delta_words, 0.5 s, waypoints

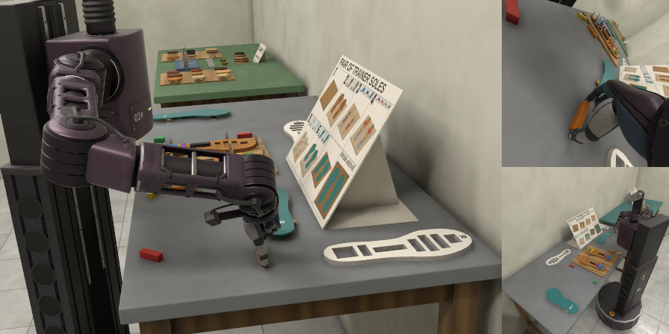R -6 487 895, 17 98 3, -14 0 99, 36, tips 13 5 105, 13 72 106, 6 37 57, -8 34 52, -17 33 46. Base. Camera 502, -2 34 94, 100 5 0

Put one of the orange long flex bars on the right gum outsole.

R up 49 close 15t500514499i501487499m500500496r500500497l500501497
